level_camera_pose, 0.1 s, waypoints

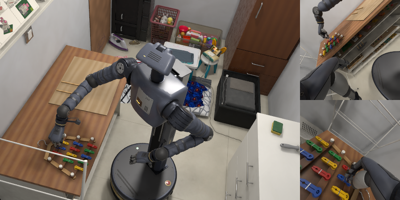R -367 1558 968, 0 100 0, -31 0 -95, 0, tips 15 43 124, 24 50 125, 6 50 125, -10 42 57, -21 41 52. L 129 1586 898, 0 100 0, 94 0 -35, 96, tips 15 12 123, 21 -106 124, 4 -106 125, -13 -107 122, -28 -104 102. Base. Camera 1622, 8 74 66, 99 -11 0
R408889492500600500469500405000t500500500i500500500m500500500r500500500l500500500 L532897474500600500594500465096t500500500i500500500m500500500r500500500l500500500 B500500500

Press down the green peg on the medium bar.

R414890477502600502469503405000t501503499i499499499m499499499r500500501l501500501 L532897474499600500594501465096
